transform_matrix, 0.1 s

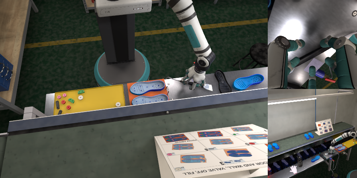R 573 417 48, 1 -1 -100, -94 35 -2, 66, tips 0 -40 147, 39 -13 147, 24 33 147, -24 34 147, -39 -13 147. Base. Camera 1037 -18 1035, -43 6 -90, 15 99 0
matrix: -0.352 -0.936 0.014 0.573 -0.936 0.352 -0.008 0.417 0.003 -0.016 -1.000 0.048; gripper: 0.066; thumb: 0.000 -0.040 0.147; index: 0.039 -0.013 0.147; middle: 0.024 0.033 0.147; ring: -0.024 0.034 0.147; little: -0.039 -0.013 0.147
base: 0.000 0.000 0.000

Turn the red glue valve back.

matrix: -0.611 -0.790 0.050 0.564 -0.792 0.609 -0.047 0.423 0.006 -0.068 -0.998 0.066; gripper: 0.065; thumb: 0.000 -0.041 0.146; index: 0.040 -0.013 0.146; middle: 0.023 0.032 0.147; ring: -0.023 0.033 0.147
